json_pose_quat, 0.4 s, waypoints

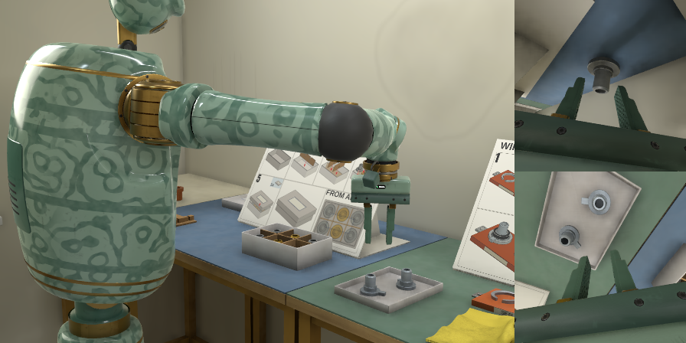R 496 -284 96, 0 0 -100, -82 57 0, 29. L 687 271 41, 44 -44 -79, 72 70 1, 43. Base. Camera -252 -1312 471, 42 89 -19, 90 -43 0
{"right": {"position": [0.496, -0.284, 0.096], "rotation": [0.001, 0.463, -0.886, 0.000], "gripper": 0.029}, "left": {"position": [0.687, 0.271, 0.041], "rotation": [0.303, 0.369, 0.870, -0.125], "gripper": 0.043}, "base": [0.000, 0.000, 0.000]}

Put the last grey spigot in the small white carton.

{"left": {"position": [0.687, 0.271, 0.040], "rotation": [0.302, 0.370, 0.869, -0.126], "gripper": 0.012}, "base": [0.000, 0.000, -0.001]}
